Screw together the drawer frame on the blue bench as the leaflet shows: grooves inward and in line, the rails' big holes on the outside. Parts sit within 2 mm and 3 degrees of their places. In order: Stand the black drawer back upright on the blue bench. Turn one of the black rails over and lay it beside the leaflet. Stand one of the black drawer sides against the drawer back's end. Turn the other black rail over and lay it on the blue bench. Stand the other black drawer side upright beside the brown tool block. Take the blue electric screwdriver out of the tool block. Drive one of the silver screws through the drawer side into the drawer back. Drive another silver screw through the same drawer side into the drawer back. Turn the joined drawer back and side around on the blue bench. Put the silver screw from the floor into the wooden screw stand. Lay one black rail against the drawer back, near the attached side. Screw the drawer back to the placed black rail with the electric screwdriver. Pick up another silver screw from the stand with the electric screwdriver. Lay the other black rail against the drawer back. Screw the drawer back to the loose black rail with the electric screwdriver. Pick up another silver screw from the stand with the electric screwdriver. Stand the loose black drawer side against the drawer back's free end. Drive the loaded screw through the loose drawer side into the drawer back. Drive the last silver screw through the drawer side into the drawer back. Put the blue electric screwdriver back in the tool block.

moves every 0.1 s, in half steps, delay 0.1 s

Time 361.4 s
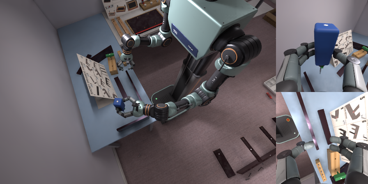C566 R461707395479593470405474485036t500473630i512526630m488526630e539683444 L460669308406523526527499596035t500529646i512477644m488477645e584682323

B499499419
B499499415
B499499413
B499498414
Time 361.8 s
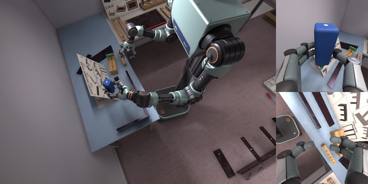C566 R464707424472593476404474508036t500473630i512526630m488526630e551683453 L443669340415523547549499587035t500529646i512477644m488477645e566682325

B499498413
B498498414
B498499416
B499499416
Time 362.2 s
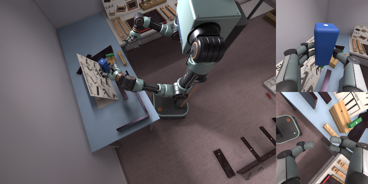C566 R474707452467593483409474531036t500473630i512526630m488526630e566683460 L433669376429523567569500573035t500529646i512477644m488477645e549682331

B499499419
B499499422
B499499427
B499499434
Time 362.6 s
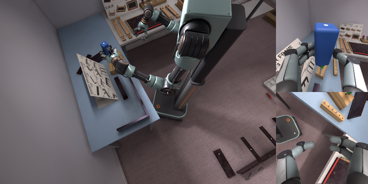C566 R490707476464593492419474552036t500473630i512526630m488526630e582683462 L432669412447523582584499555035t500529646i512477644m488477645e535682341

B499499438
B499499444
B500499452
B500499460
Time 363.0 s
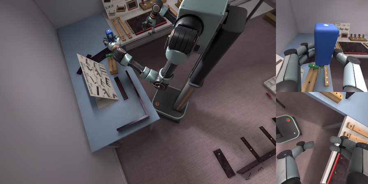C566 R505707490463593497428474565036t500473630i512526630m488526630e594683461 L437669436461523589592500540035t500529646i512477644m488477645e526682351

B500499467
B499500475
B500500483
B500500491
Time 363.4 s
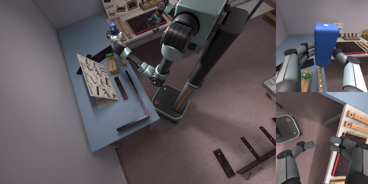C566 R516707499463593502437474573036t500473630i512526630m488526630e600683459 L443669454472523593596500529035t500529646i512477644m488477645e521682357

hold
hold
hold
hold
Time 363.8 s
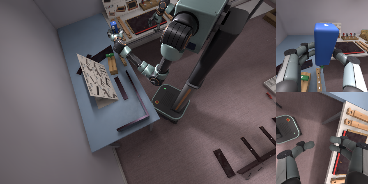C566 R518707500463593503438474574036t500473630i512526630m488526630e601683459 L444669456473523594596500527035t500529646i512477644m488477645e521682358

L502498499
L501510502
L499524506500502500500
L495548514
